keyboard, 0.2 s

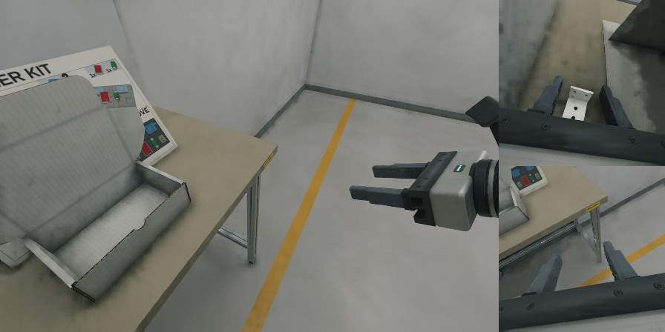R 196 247 236, -53 57 63, 76 0 65, 63. L -548 368 431, 45 53 72, 84 1 -54, 56. Base. Head 10 42. Camera 395, 0 67 74, 100 0 0

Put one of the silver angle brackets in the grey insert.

L> x33
